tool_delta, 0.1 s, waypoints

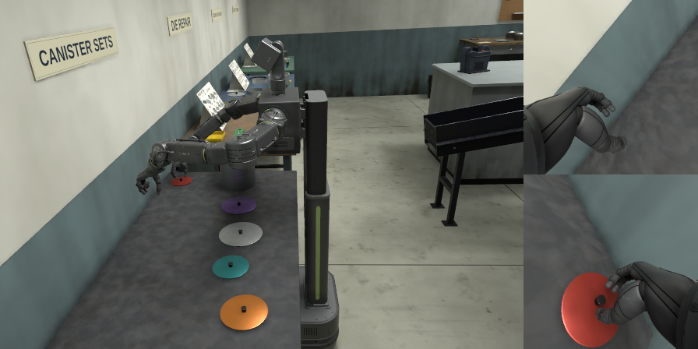R -493 870 1952, 0 100 0, -90 0 -45, 35, tips 13 15 104, 20 63 105, 5 63 105, -9 34 55, -18 32 50. L -443 636 1295, 0 100 0, 95 0 -32, 44, tips 12 -11 104, 20 -68 105, 5 -68 105, -8 -34 55, -18 -33 50. Base. Camera 908, -2 41 91, 100 5 0

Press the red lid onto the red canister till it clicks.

R500499514500500500493t499503500i500496500m500496500r500500499l500501499 L501500500500500500501t500500500i500500500m500500500r500500500l501500500 B500500501
